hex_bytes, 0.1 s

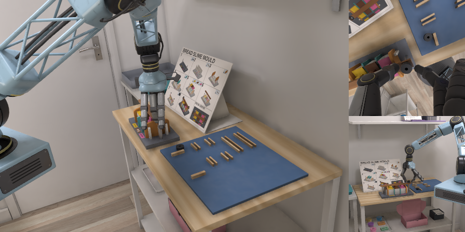R -118 505 1129, 0 100 0, -8 0 -100, 38, tips 0 -32 176, 30 122 159, 0 30 178, -30 124 157. Camera 633, -4 42 91, 99 11 0

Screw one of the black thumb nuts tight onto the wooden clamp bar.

7F780B804800800800CAA8008338008008008008007CE7FF800800800
